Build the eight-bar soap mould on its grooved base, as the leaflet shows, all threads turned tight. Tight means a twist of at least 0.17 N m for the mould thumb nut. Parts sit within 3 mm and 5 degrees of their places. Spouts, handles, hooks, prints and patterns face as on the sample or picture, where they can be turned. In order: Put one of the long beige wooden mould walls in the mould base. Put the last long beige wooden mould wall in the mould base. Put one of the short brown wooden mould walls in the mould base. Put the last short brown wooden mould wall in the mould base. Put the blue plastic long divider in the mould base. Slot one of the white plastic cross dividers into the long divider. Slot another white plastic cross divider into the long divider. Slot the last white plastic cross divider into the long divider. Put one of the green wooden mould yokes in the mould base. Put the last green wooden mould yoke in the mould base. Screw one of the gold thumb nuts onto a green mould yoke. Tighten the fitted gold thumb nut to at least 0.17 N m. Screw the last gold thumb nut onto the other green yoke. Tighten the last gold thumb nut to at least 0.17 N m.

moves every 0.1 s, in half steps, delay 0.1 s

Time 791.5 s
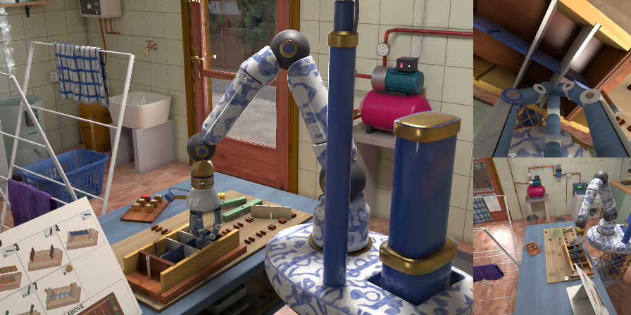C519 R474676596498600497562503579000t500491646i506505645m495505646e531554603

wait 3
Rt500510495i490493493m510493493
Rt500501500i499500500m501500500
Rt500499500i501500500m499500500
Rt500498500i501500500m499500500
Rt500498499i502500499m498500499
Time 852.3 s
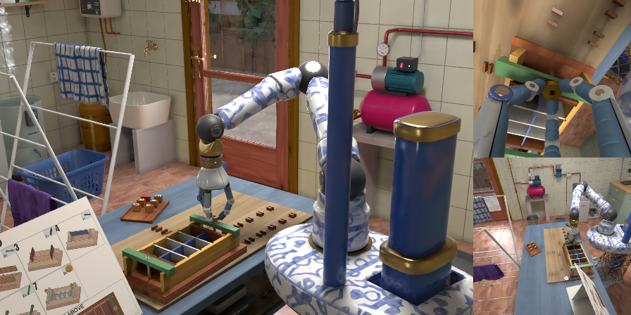C519 R480669615500600499562499421020t500482645i516510645m485509645e551581648

R499498502501606498500m515490491
R500496500500606500500e496460461
R500496500498606499500
R500498500499608497500
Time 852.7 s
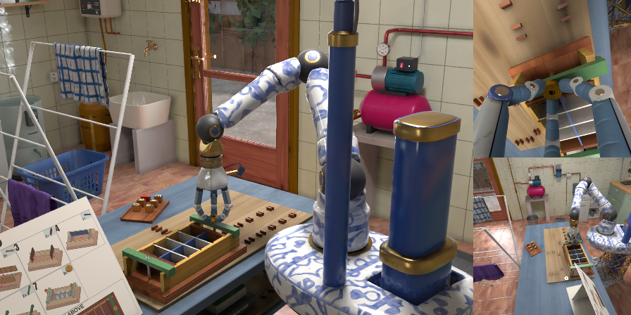C519 R480669615500600499490499401020t500482645i516509645m485509645e550571640

R500498500501608498500
R500496500501606498500
R500496500499606497500e490468456
R500498500499606497500
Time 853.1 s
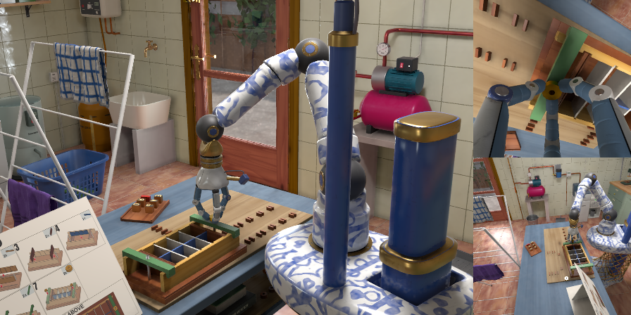C519 R480669615500600499423500436020t500482645i516509646m485509645e548563630

R500496500501606498500
R501496498501606498500e490474456
R501498498501606498500
R501498498501606498500
